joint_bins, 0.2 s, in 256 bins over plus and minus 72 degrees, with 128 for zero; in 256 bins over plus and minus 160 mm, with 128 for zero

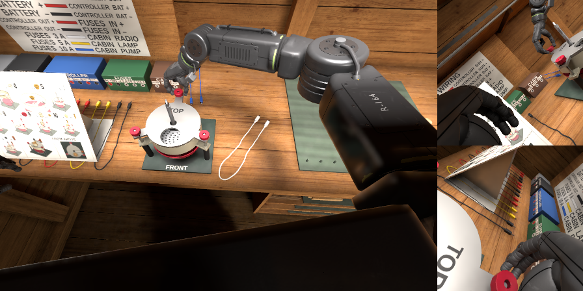R joints 84 13 -96 66 96 -46 -15, 600 52 989, -1 -3 -100, 43 90 -3, 29, tips 11 19 105, 20 61 105, 6 60 105, -8 34 52, -18 33 47. L joints 90 122 -109 117 146 -33 -78, 340 441 1032, 37 -21 -91, -78 45 -42, 32, tips 13 -17 105, 20 -62 105, 5 -61 105, -8 -34 56, -18 -33 50. Torso joints 791. Base. Camera 119 -8 1445, 49 -8 -87, -15 -99 0

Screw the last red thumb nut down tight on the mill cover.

125 117 138 102 141 105 81 76 129 132 128 128 126 128 128 126 128 128 128 130 128 128 131 128 128 128 128 128 128 128 101 128 128 128 128 128 128 128 128 128 128 128 128 128 128 128 128 128 128 128
